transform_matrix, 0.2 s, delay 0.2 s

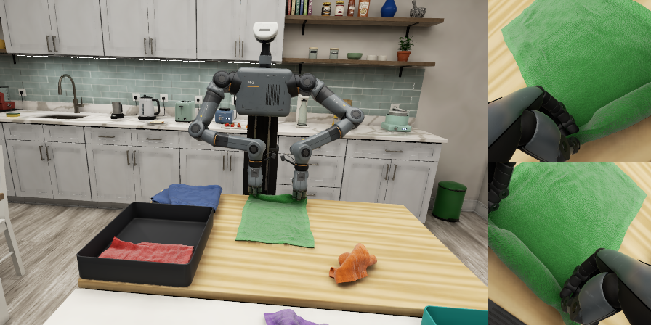R 325 -2 833, -53 -1 -85, 85 1 -53, 0, tips 18 45 121, 24 55 123, 6 56 124, -13 53 121. L 346 185 831, -51 1 -86, -86 -1 51, 2, tips 17 -40 122, 25 -58 124, 6 -59 124, -13 -54 121. Base. Camera 1736 33 1388, -96 -7 -28, -8 100 3
right matrix: -0.009 0.851 -0.526 0.325 1.000 0.008 -0.005 -0.002 0.000 -0.526 -0.851 0.833; gripper: 0.000; thumb: 0.018 0.045 0.121; index: 0.024 0.055 0.123; middle: 0.006 0.056 0.124; ring: -0.013 0.053 0.121
left matrix: 0.005 -0.863 -0.505 0.346 -1.000 -0.014 0.013 0.185 -0.018 0.505 -0.863 0.831; gripper: 0.002; thumb: 0.017 -0.040 0.122; index: 0.025 -0.058 0.124; middle: 0.006 -0.059 0.124; ring: -0.013 -0.054 0.121
base: 0.000 0.000 0.000

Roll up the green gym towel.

right matrix: -0.009 0.817 -0.577 0.334 1.000 0.006 -0.008 -0.002 -0.004 -0.577 -0.817 0.825; thumb: 0.019 0.051 0.119; index: 0.024 0.050 0.121; middle: 0.006 0.053 0.122; ring: -0.013 0.052 0.121
left matrix: 0.004 -0.825 -0.565 0.356 -1.000 -0.015 0.014 0.185 -0.020 0.565 -0.825 0.823; gripper: 0.000; thumb: 0.018 -0.051 0.118; index: 0.024 -0.051 0.121; middle: 0.006 -0.054 0.122; ring: -0.013 -0.055 0.121
